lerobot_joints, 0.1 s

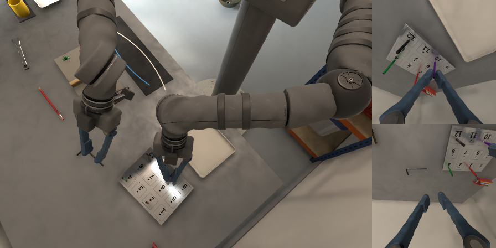R joints 95 15 -102 62 -123 69 -153, 784 -68 175, 53 7 -85, -14 99 -1, 24. L joints 89 17 -105 73 -139 90 -114, 697 119 76, 37 21 -91, -50 87 0, 4. Camera 768 188 760, -32 -18 -93, -60 80 5
{"right_j1.pos": 94.8, "right_j2.pos": 14.6, "right_j3.pos": -101.5, "right_j4.pos": 62.0, "right_j5.pos": -123.2, "right_j6.pos": 69.5, "right_j7.pos": -153.0, "right_grip.pos": 19, "left_j1.pos": 89.2, "left_j2.pos": 16.5, "left_j3.pos": -104.6, "left_j4.pos": 73.0, "left_j5.pos": -138.7, "left_j6.pos": 89.7, "left_j7.pos": -113.7, "left_grip.pos": 3}

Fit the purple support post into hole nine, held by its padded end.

{"right_j1.pos": 94.9, "right_j2.pos": 14.5, "right_j3.pos": -101.6, "right_j4.pos": 62.1, "right_j5.pos": -123.2, "right_j6.pos": 69.5, "right_j7.pos": -152.9, "right_grip.pos": 19, "left_j1.pos": 91.0, "left_j2.pos": 17.7, "left_j3.pos": -104.6, "left_j4.pos": 74.2, "left_j5.pos": -137.7, "left_j6.pos": 90.8, "left_j7.pos": -114.8, "left_grip.pos": 0}
